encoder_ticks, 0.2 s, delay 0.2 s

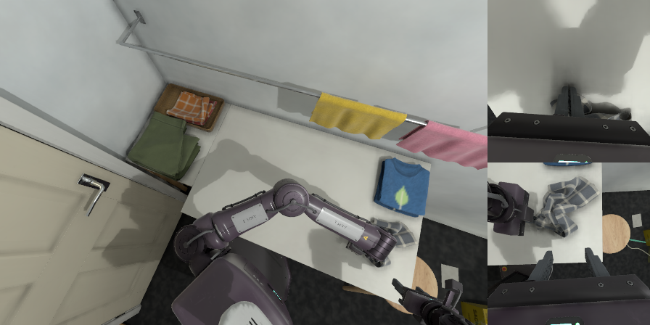R joints 141 75 -121 120 -84 15 107, 443 -310 183, 26 14 -96, 46 -89 0, 56. L joints 99 -16 -111 62 -69 18 93, 479 -153 14, 2 -7 -100, 98 21 0, 2. Torso joints 626. Base. Camera 229 97 988, 16 29 -94, 73 -68 -9
3654,2901,673,3416,1098,2218,3270,56,3178,1868,787,2755,1269,2255,3106,2,626,0,0,2048

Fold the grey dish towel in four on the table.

3655,2903,673,3419,1098,2217,3272,56,3218,1891,804,2824,1266,2218,3131,0,627,0,0,2048
